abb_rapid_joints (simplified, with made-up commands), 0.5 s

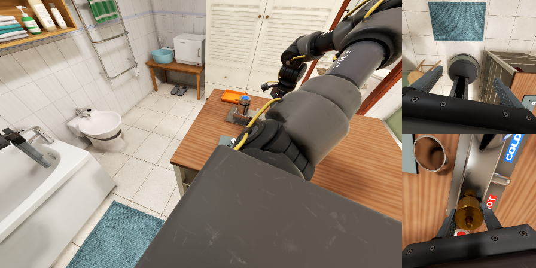R joints 38 125 -81 96 -50 24 36, 87 -757 86, 0 0 -100, 59 -81 0, 50. L joints 151 -6 -135 100 -26 52 -158, 457 10 285, 0 0 -100, 0 -100 0, 110. Torso joints 706. Base. Head -59 46. Camera 92 -70 543, 36 -60 -72, -86 -52 0
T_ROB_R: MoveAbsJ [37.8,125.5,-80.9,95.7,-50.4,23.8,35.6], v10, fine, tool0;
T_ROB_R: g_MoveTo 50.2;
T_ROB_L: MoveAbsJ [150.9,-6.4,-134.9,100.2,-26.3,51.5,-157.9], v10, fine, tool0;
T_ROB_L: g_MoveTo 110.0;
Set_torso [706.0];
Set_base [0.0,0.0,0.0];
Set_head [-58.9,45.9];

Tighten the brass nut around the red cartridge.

T_ROB_R: MoveAbsJ [48.4,124.1,-80.2,94.1,-62.0,19.8,98.0], v100, fine, tool0;
T_ROB_R: g_MoveTo 40.4;
